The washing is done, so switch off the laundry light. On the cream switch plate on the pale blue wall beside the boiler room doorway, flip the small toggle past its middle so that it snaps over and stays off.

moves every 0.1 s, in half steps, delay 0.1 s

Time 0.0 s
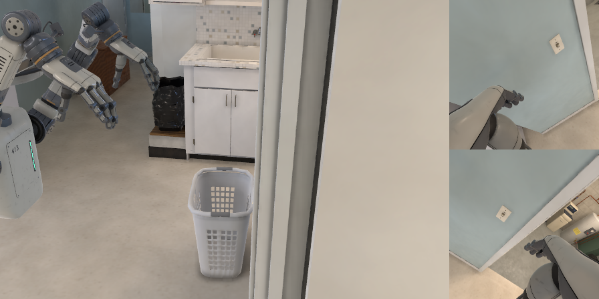C525 R426592484500600500599500485096t515488623i521606624m504606625r487607622l472604602e364599486 L434604580499600500401499514096t515512623i521394624m504394625r487393622l472396602e383593633

hold
Rt507504501i500503499m500501500
Rt537527501i501509496m500509499r500504499
Rt558557487i503525486m500522495r499513495l497504497
Rt550582467i505530479m500539482r497528485l494509493
Rt510587453i505528478m500535479r496531480l490516486
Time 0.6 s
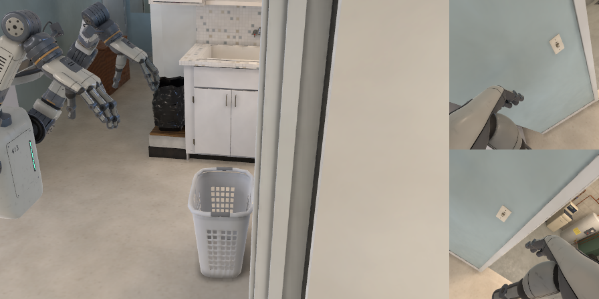C525 R426592484500600500599500485089t552512624i522615620m504617624r487612620l471605602e364599486 L434604580499600500401499514096t515512623i521394624m504394625r487393622l472396602e383593633

Rt485561464i503516485r496521484l491516485
Ri501505495l494508492
Rt488510495i500501499m501500501r499502498
Rt494498505i501490509m501475517r501488510l499499501
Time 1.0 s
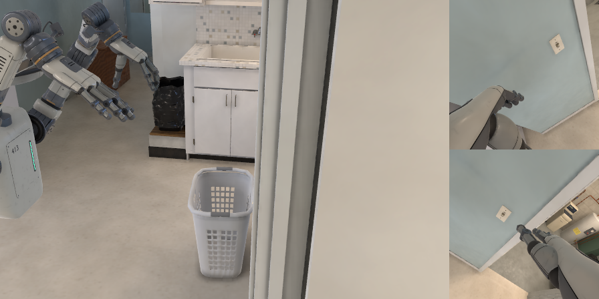C525 R426592484500600500599500485033t563599577i527642599m504651604r483642601l462619590e364599486 L434604580499600500401499514096t515512623i521394624m504394625r487393622l472396602e383593633

Rt491489513i502485513m501418516r504440521l503475513
Rt484483516i502473518m501394475r507402492l512434505
Rt479481514m501423445r506414450l516423471
Rt483488505i501486507m501470450r505458439l510449452
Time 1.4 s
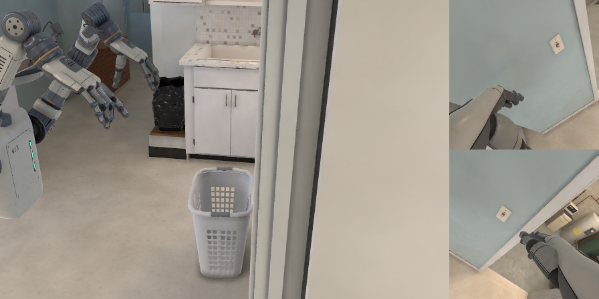C525 R426592484500600500599500485000t550591589i528625614m505569618r485580620l467588605e364599486 L434604580499600500401499514096t515512623i521394624m504394625r487393622l472396602e383593633

Rt490494502i500494503m500496479l507485462
Rt496498499m500500493
Rt499498501m500501494l501501495
R513512502501500497500t500499500l500501496
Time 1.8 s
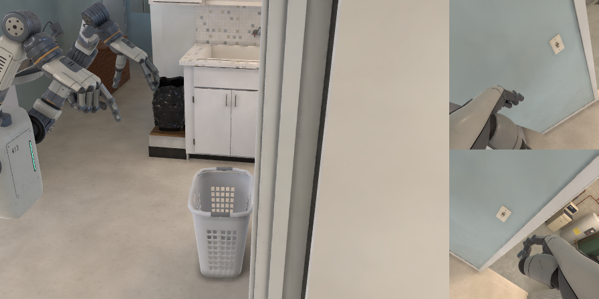C525 R426592484500600500599500485000t533579595i529610621m505540568r490538559l478537558e364599486 L434604580499600500401499514096t515512623i521394624m504394625r487393622l472396602e383593633

R531528506498500492500t500499500m500500498l500501498
R553548510497500486500l500500499
R569562515498500483500
R575568516498502480500
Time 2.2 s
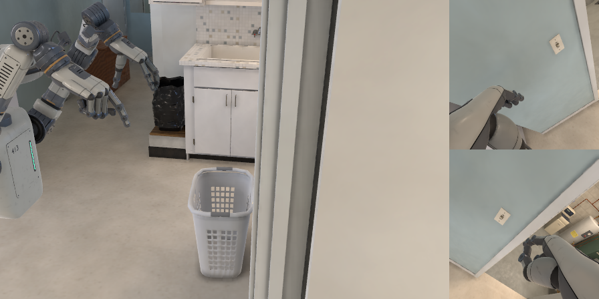C525 R433598485506600498599494485000t533578594i529610622m506540564r490538559l478538555e365604480 L434604580499600500401499514096t515512623i521394624m504394625r487393622l472396602e383593633

R578570517498502480500
R575570516498500480500
R578572517497500479500
R579572516497500479500
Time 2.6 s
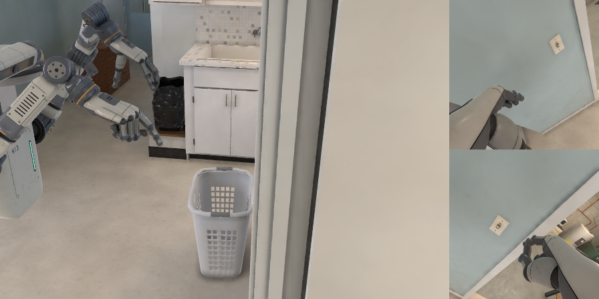C525 R450613489520598496597480485000t533578594i529610622m506540564r490538559l478537555e369615474 L434604580499600500401499514096t515512623i521394624m504394625r487393622l472396602e383593633

R578570517497500479500
R577570515496500480500
R577572515496500480500
R578572517498502480500
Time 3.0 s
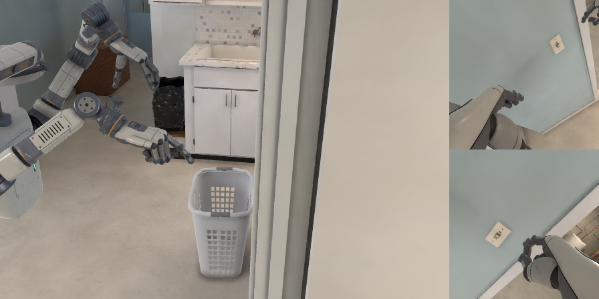C525 R468628492535594494592465486000t533578594i529610622m506540564r490538559l478537555e374624472 L434604580499600500401499514096t515512623i521394624m504394625r487393622l472396602e383593633

R578572517498502480500
R575568516496500480500
R574566514496500480500
R563556511498500483500
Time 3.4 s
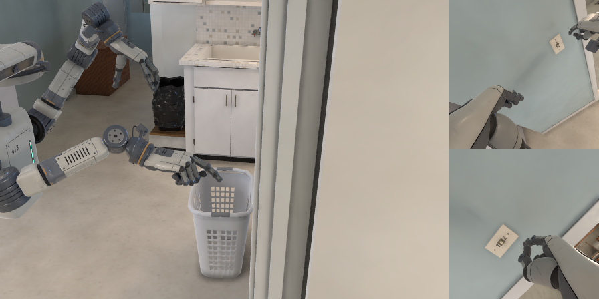C525 R483642495546588492587453486000t533578594i529610622m506540564r490538559l478537555e380633475 L434604580499600500401499514096t515512623i521394624m504394625r487393622l472396602e383593633

R549546510500500487500
R531528506500502491500
hold
R502500499499500498500
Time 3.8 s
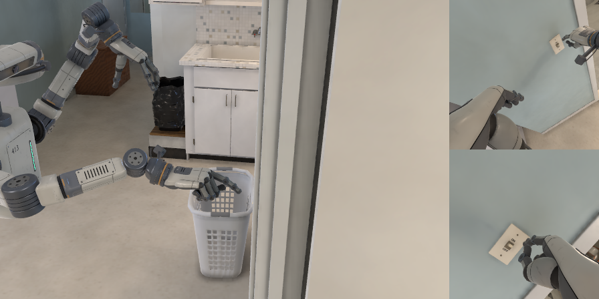C525 R496654498556582491581443487000t533578594i529610622m506540564r490538559l478537555e386639480 L434604580499600500401499514096t515512623i521394624m504394625r487393622l472396602e383593633

hold
hold
R513500507
R532502517
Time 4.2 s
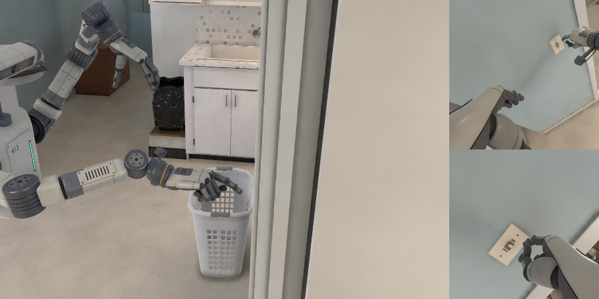C525 R496654498557582491581443487000t533578594i529610622m506540564r490538559l478537555e386639481 L434604580499600500401499514096t515512623i521394624m504394625r487393622l472396602e383593633

R543512520
R545524512
R533532502
R520534498
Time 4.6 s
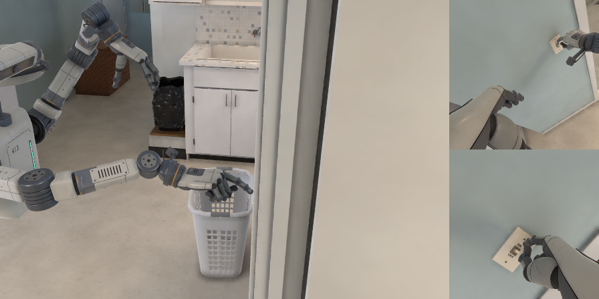C525 R504656501557582491581443487000t533578594i529610622m506540564r490538559l478537555e392640490 L434604580499600500401499514096t515512623i521394624m504394625r487393622l472396602e383593633

R508536498
R502536499
R496536500i500499500
R489536501i500495502
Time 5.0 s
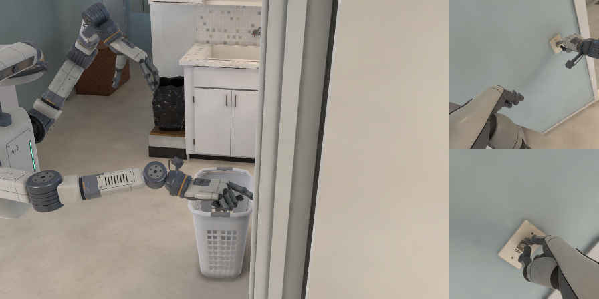C525 R507663501557581491580442487000t533578594i529615620m506540564r490538559l478537555e394644493 L434604580499600500401499514096t515512623i521394624m504394625r487393622l472396602e383593633

R476534502i500493503
R459530504i500490505
R437516505i500489504
R412500505i500490504
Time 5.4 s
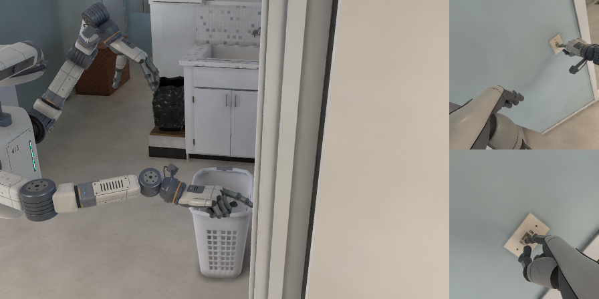C525 R502668502558581491580442487000t533578594i529615619m506540564r490538559l478537555e390646486 L435604580499600500401499514096t515512623i521394624m504394625r487393622l472396602e383593633

R410486506i500497501
R422486504i500501500
R449490503
R478494501
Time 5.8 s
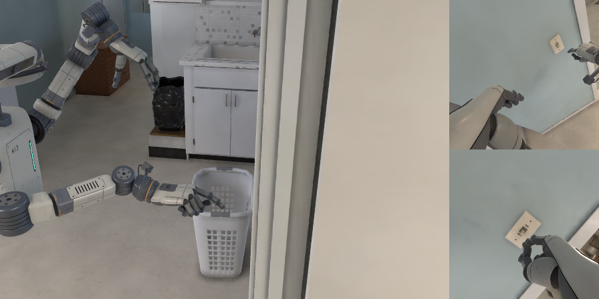C525 R484667503557582491581442487000t533578594i529608622m506540564r490538559l478537555e379647472 L434604580499600500401499514096t515512623i521394624m504394625r487393622l472396602e383593633

hold
hold
hold
hold
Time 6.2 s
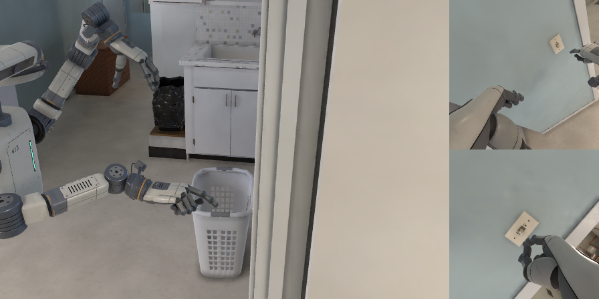C525 R481667503557582491581443487000t533578594i529610621m506540564r490538559l478537555e378646471 L434604580499600500401499514096t515512623i521394624m504394625r487393622l472396602e383593633

hold
hold
hold
hold
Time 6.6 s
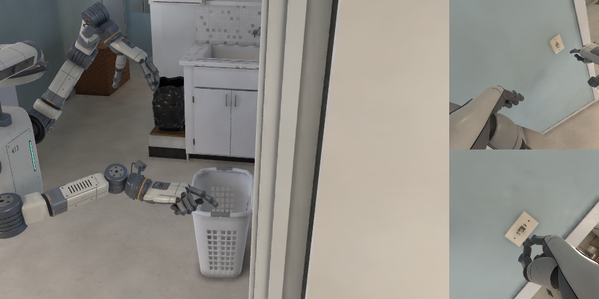C525 R482667503557582491581443487000t533578594i529610621m506540564r490538559l478537555e378646471 L434604580499600500401499514096t515512623i521394624m504394625r487393622l472396602e383593633

hold
hold
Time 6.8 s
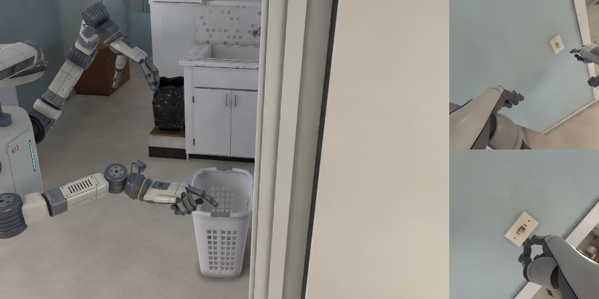C525 R481667503557582491581443487000t533578594i529610621m506540564r490538559l478537555e378646471 L434604580499600500401499514096t515512623i521394624m504394625r487393622l472396602e383593633

hold
hold
hold
hold
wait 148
done
